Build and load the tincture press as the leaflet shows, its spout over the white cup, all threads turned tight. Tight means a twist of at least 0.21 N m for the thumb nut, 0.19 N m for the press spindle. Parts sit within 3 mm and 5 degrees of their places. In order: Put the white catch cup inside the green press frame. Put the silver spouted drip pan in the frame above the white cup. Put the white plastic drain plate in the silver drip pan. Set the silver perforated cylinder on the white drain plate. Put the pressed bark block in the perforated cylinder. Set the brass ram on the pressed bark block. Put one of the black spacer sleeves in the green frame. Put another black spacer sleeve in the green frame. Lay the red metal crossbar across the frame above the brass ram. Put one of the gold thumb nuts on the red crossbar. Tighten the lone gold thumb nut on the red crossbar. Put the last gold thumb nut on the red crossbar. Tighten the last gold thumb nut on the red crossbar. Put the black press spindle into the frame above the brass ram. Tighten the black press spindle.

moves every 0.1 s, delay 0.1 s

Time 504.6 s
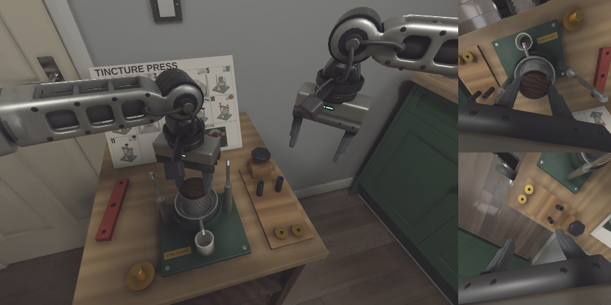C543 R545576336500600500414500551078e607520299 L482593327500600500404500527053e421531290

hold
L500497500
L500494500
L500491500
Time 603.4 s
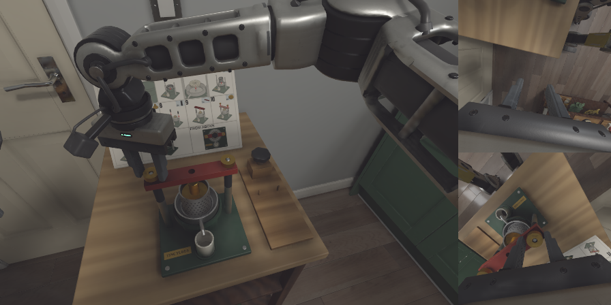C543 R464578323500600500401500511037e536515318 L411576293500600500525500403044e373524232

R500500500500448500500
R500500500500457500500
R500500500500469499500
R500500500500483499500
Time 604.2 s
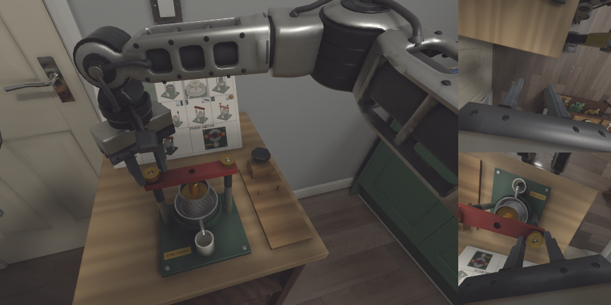C543 R464578323500600500430500429037e536518319 L411576293500600500525500403044e373524232

R501500500500500500500
hold
R501500500500500500493
R501500500500500500504
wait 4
R501500500500508500500
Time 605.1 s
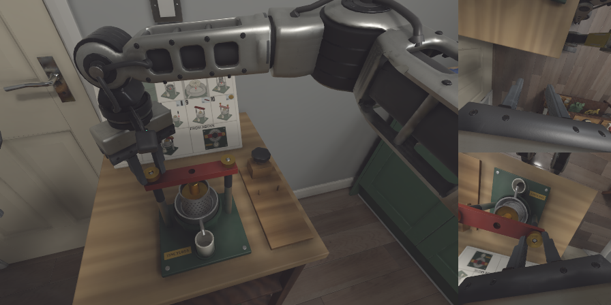C543 R464578322500600500429500429029e536518319 L411576293500600500525500403044e373524232

R501500500500518500500
R501500500500533500500e500494499
R501500500500547500500
R501500500500554500500
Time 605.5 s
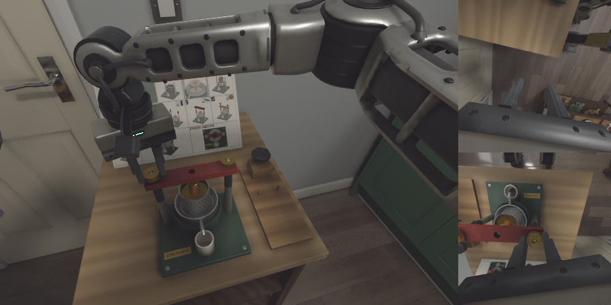C543 R464578322500600500409500459029e536517319 L411576293500600500525500403044e373524232

R501500500500555500500
R501500500500555500500
R501500500500555500500
R501500500500555500500e499491498
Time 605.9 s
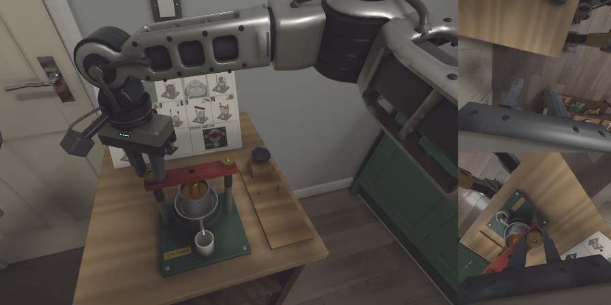C543 R464578322500600500408500538029e536515318 L411576293500600500525500403044e373524232

R501500500500555500500
R501500500500555500500
R501500500500555500500
R501500500500555500500
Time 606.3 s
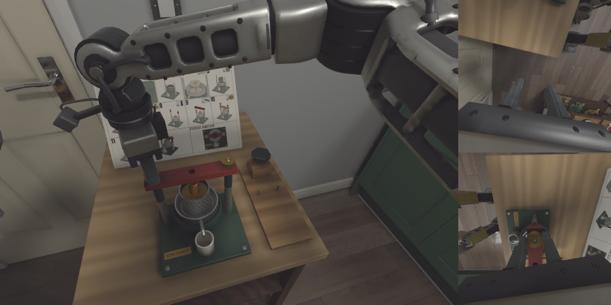C543 R464579322500600500464500593029e536512318 L411576293500600500525500403044e373524232

R501500500500555499500
R501500500500555499500e497489496
R501500500500555500500
R501500500500554500500
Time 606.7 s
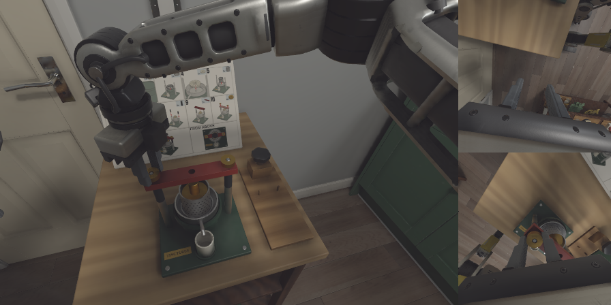C543 R464579322500600500544500590029e535509317 L411576293500600500525500403044e373524232

R501500500500554499500
R501500500500554499500
R501500500500554500500
R501500500500554500500e496488494
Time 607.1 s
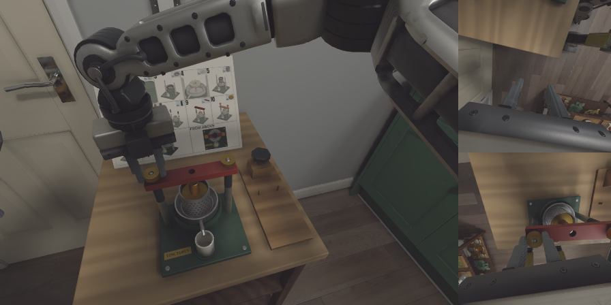C543 R464579322500600500595500530029e534505315 L411576293500600500525500403044e373524232

R501500500500555499500
R501500500500555499500
R501500500500554500500
R501500500500554500500
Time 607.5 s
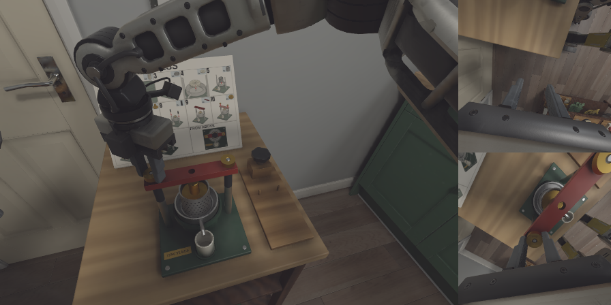C543 R464578322500600500587500450029e532500313 L411576293500600500525500403044e373524232

R501500500500552499500
R501500500500543499500
R501500500500531499510
R501500500500516500508
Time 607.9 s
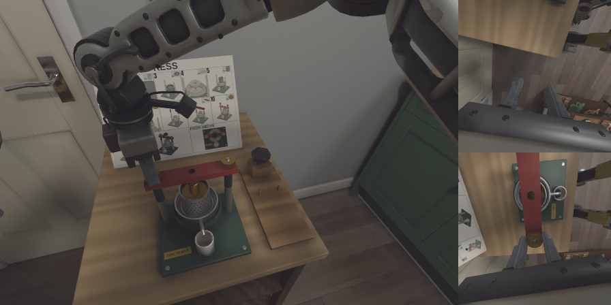C543 R464578322500600500540500408029e530496310 L411576293500600500525500403044e373524232

R500500500500505500500
hold
R500500500500499500500
R500500500500492500500
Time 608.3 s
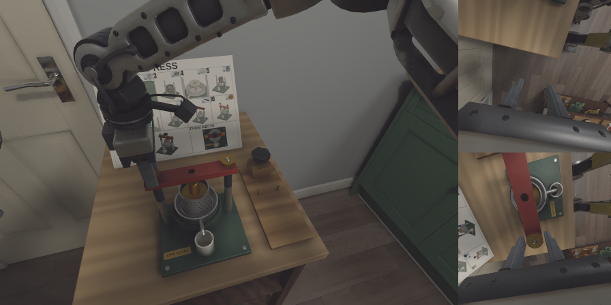C543 R465579322500600500526500403037e530495309 L411576293500600500525500403044e373524232

R500500500500483500500
R500500500500468500500
R500500500500455500500
R500500500500450500500
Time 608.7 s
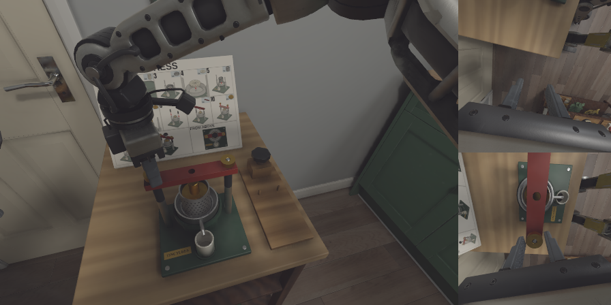C543 R465578322500600500558500419037e531497310 L411576293500600500525500403044e373524232

R500500500500449500500
R500500500500449500500
R500500500500449500500e502508504
R500500501500448500500
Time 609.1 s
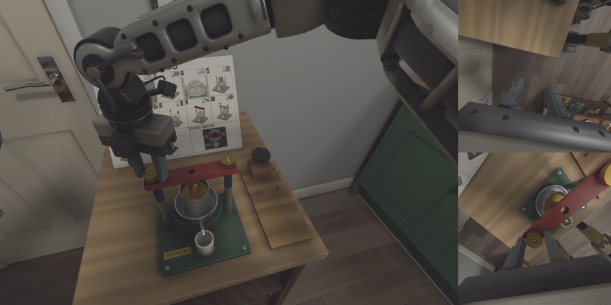C543 R465578322500600500596500473037e533502313 L411576293500600500525500403044e373524232

R499500500500448500500
R500500500500449500500
R500500500500449500500
R500500500500449500500
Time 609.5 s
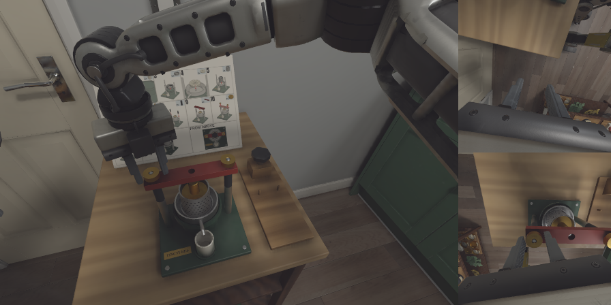C543 R465578323500600500583500556037e534505315 L411576293500600500525500403044e373524232

R500500500500449500500
R500500500500448500500
R500500500500448500500e502505502
R500501500500449500500
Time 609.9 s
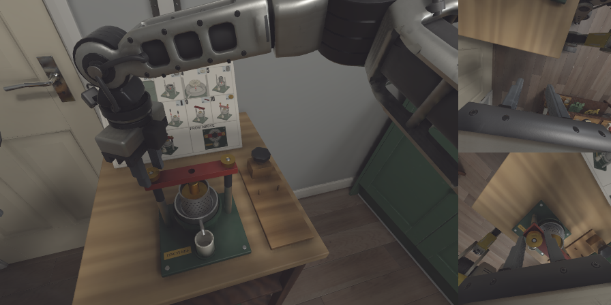C543 R465578323500600500519500598037e535510317 L411576293500600500525500403044e373524232

R500500500499449500500
R500500500500449500500
R500500500500449500500
R500500500500448500500
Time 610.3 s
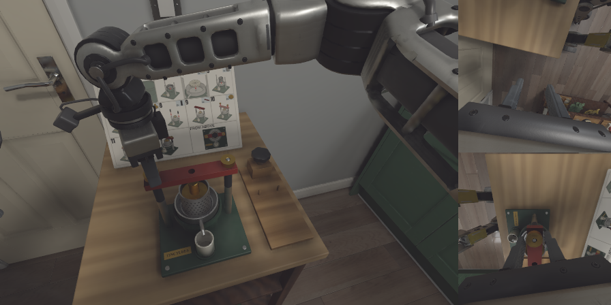C543 R465578323500600500454500589037e536512318 L411576293500600500525500403044e373524232

R500500500500448500500
R500501500500449500500e500504501
R500500500500449500500
R500500500500449500500
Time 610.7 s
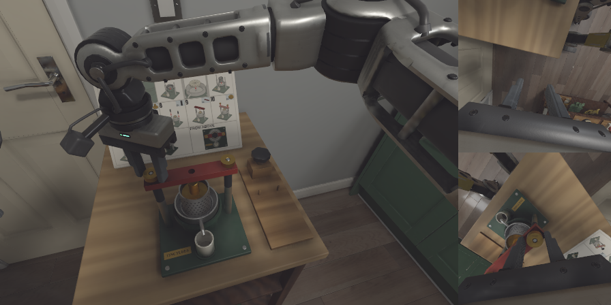C543 R465579323500600500402500522037e536515318 L411576293500600500525500403044e373524232

R500500500500449500500
R500500500500448500500
R500500500500448500500
R500500500500449500500
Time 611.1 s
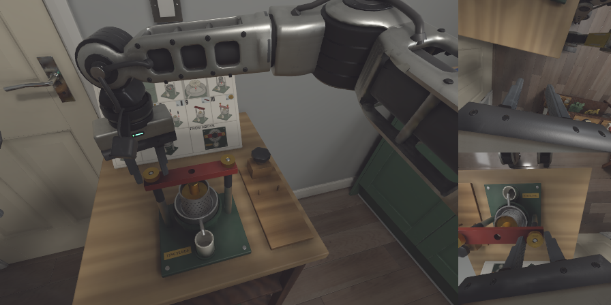C543 R465578323500600500415500447037e537518319 L411576293500600500525500403044e373524232

R500500500500451500500
R500500500500459500500e499500500
R500500500500470499500
R500500500500484500500
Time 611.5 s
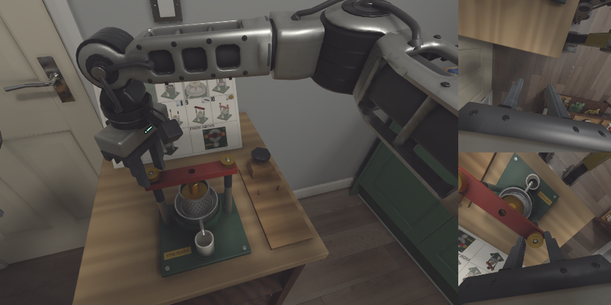C543 R465579323500600500461500408037e537519319 L411576293500600500525500403044e373524232

hold
R500500500
R500500500500500500487
hold
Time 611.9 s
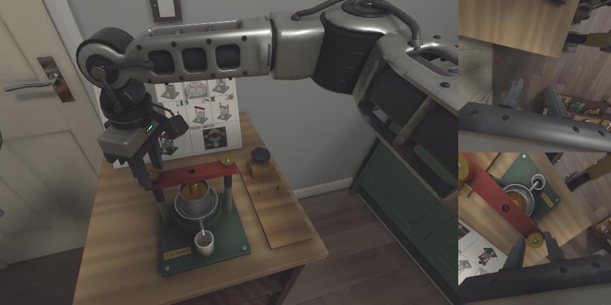C543 R465579323500600500474500403037e537519319 L411576293500600500525500403044e373524232

R500500500
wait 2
R500500501501501500493
R500500501501501500504
hold
